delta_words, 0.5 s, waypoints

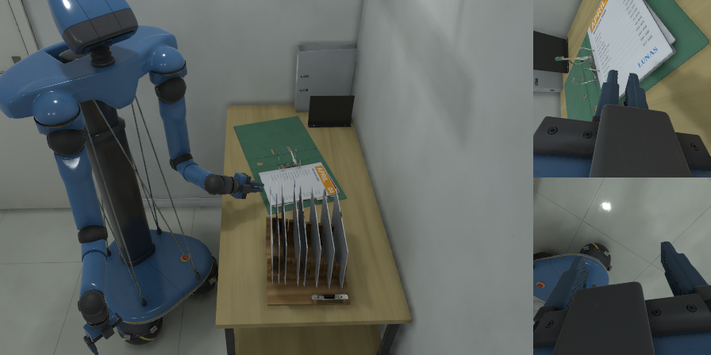R -522 1442 770, 0 100 0, -67 0 -74, 94. L -20 1288 1362, 76 47 44, -25 85 -47, 13. Base. Camera 2155, 1 67 74, 100 -1 0

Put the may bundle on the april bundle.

R right 0 L right 31 up 52 near 47 tipnear 26 cw 31 tipleft 13 B500500500
